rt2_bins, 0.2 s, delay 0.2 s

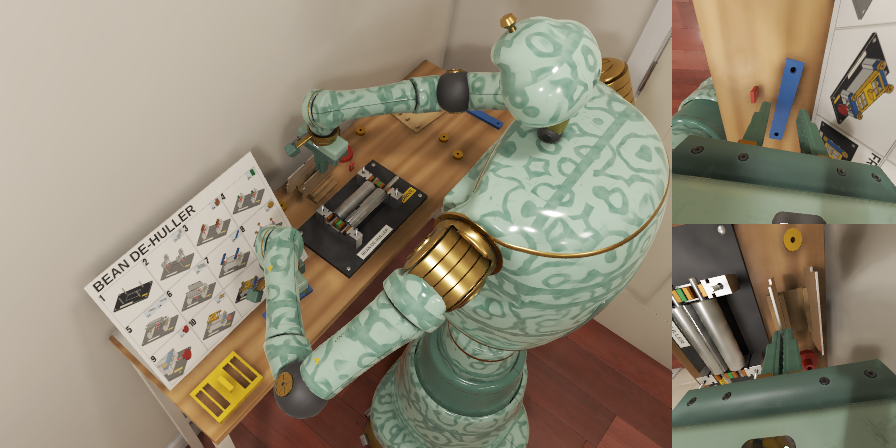R 501 6 98, 7 -2 -100, 100 3 7, 2. L 356 290 38, 0 -1 -100, 98 -18 0, 36. Base. Camera -138 708 1286, 36 -42 -83, -76 -65 0

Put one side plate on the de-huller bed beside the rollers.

0 101 127 139 129 133 127 255 128 128 128 128 128 128 172 128 128 128
